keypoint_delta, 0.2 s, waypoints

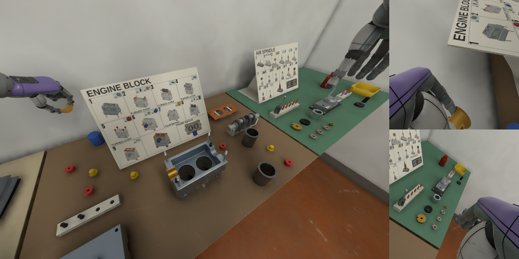R 335 121 286, 0 100 0, 87 0 50, 96, tips 15 -12 123, 21 106 124, 4 106 125, -13 107 122. L -453 262 376, -21 93 32, -55 16 -82, 14, tips 15 -26 124, 16 -64 125, 7 -45 63, -10 -43 56. Base. Head 0 45. Camera 1265, 0 71 71, 100 0 0

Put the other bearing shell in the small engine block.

R500500499501500501501500501t500500500i500500500m500500500r500500500 L500500500508497510493502488t501487496i501512497m500500500r500500500 B484473544 E500500
